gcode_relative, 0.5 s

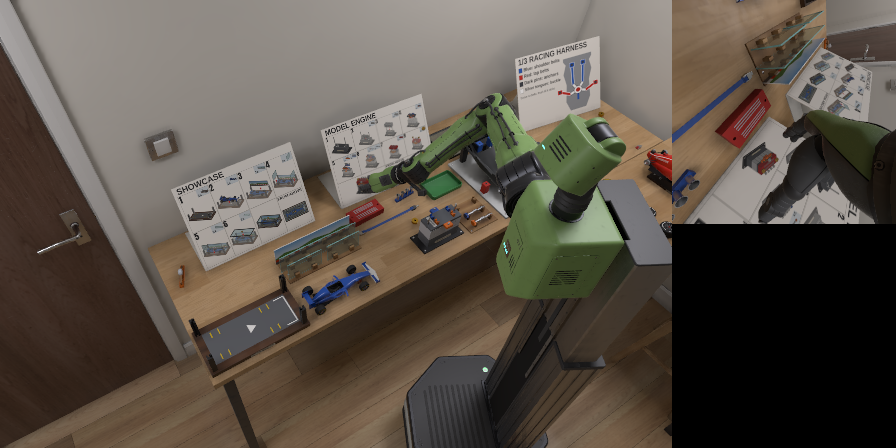R 356 -582 139, 2 -77 -64, 93 25 -27, 96, tips 16 -13 123, 24 104 125, 6 106 125, -10 40 66. Base. Camera 548 688 1447, -2 -64 -77, -100 4 0

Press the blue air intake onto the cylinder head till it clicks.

G91 G1 X-3.2 Y-0.6 Z1.3 A0.1 B-0.3 C-0.2 S96.0
M100 (base) 1.9 0.0 -0.2
